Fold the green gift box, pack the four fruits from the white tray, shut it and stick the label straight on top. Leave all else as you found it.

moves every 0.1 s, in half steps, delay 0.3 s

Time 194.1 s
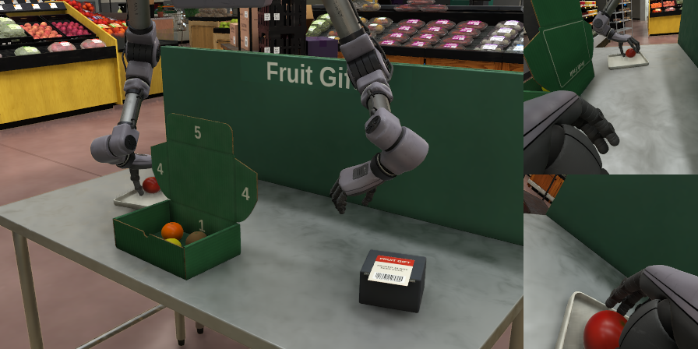C518 R410646689520595524562469572067t515507625i524590626m505590625r486587622l464586610e410544698 L554623583506588547598503480035t515478624i523427626m505428625r487428622l466427609e567551625

Rt500508499i500494500m500493500r501494500l501495500
Rt501508499i500493500m500493500r501494500l501494499
Rt501509499r500495500l501495499
Ri500494499m500494499r500496500
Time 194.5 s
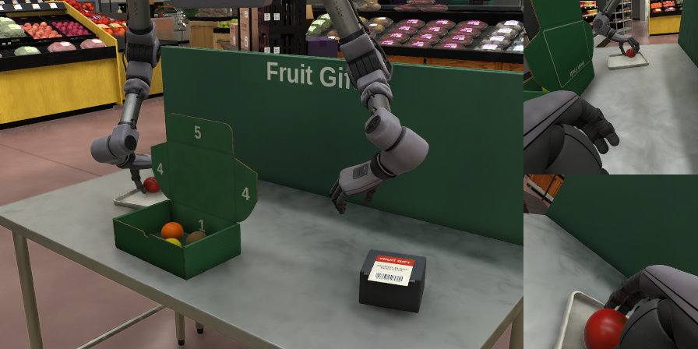C518 R410646689520595524562469572053t515516624i524583626m505585625r486582622l465582610e410544698 L554623582506588547598503480035t515478624i523427626m505428625r487428622l466427609e567551625

Rm500494499
hold
Rt500510499
hold
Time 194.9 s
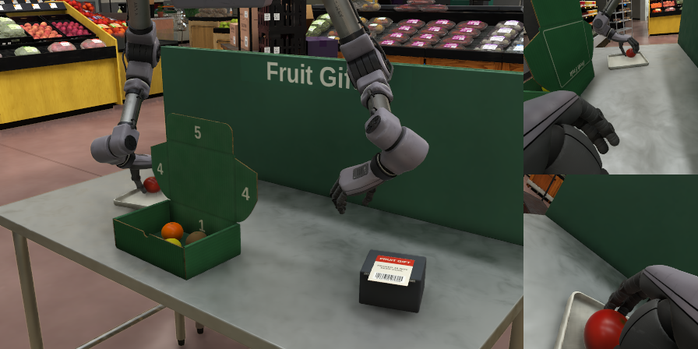C518 R410646689520595524562469572052t515515624i524582625m505583625r487576622l466577609e410544698 L554623583506588547598503480035t515478624i523427626m505428625r487428622l466427609e567551625

R500494500
R500466500
R498432501
R495410493500502500500
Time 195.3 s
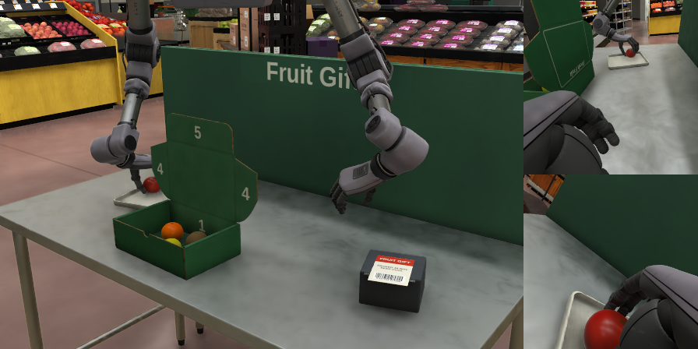C518 R410646689520595524562469572052t515515625i524581625m505583625r487576622l466577609e410544698 L554623582506588547598503480035t515478624i523427625m505428625r487428622l466427609e567551625

R493410477501506497500
R482432440501516497500
R472460406501526497500
R464480381500532496500
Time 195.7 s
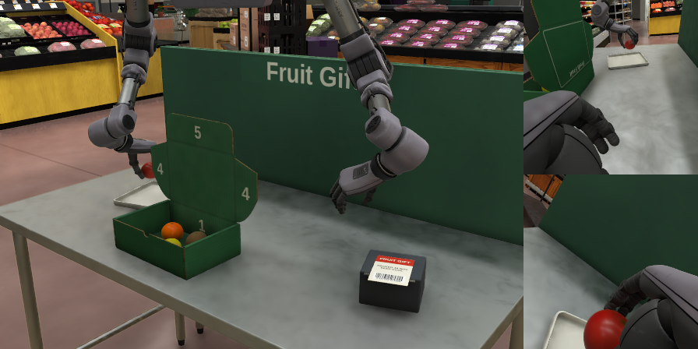C518 R409629687520595523563469571052t515515625i524581625m505583625r487576622l466577609e404534708 L554623583506588548598504480035t515478624i523427626m505428625r487428622l466427609e567551625

R464488374502534495500
R462492371502536495500
R466492369500536496500
R478492368500538496500
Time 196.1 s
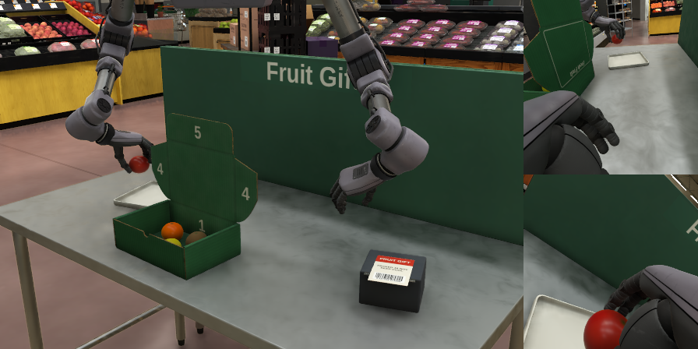C518 R403623664527594519576467556052t515515625i524581625m505583625r487576622l466577609e386536699 L554623583506588547598504480035t515478624i523427626m505428625r487428622l466427609e567551625

R494494369500538496500t502511499
R518496371500538496500
R538498376499538498500
R557502386501536497500
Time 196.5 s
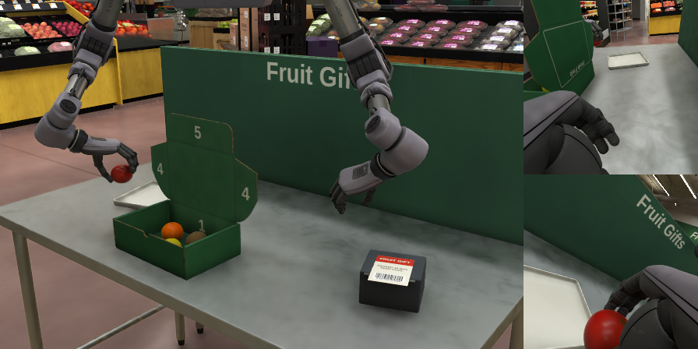C518 R399621635534593512587464533052t515515625i524581625m505583625r487576622l466577609e377541683 L554623583506588547598503480035t515478624i523427626m505428625r487428622l466427609e567551625

R568502392500534496500
R573502394498534496500
R572502397499534498500
R570510402501532497500
